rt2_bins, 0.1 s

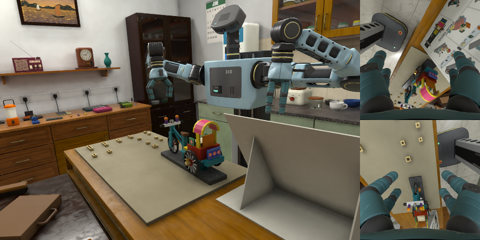R 354 -203 263, 2 9 -100, -97 24 0, 75, tips 18 -46 131, 19 45 131, -19 46 131, -19 -45 131. L 300 369 261, 4 -8 -100, 87 49 0, 112, tips 19 66 131, 19 -66 131, -19 -66 131, -19 66 131. Base. Camera 976 753 404, -59 -77 -23, -78 62 -6

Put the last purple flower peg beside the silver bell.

1 128 128 128 128 128 128 84 128 128 128 128 128 128 128 128 128 128 128 128 128 128 128 128 128 128 0 128 128 128 128 128 128 128 128 128 128 128 128 128 128 128
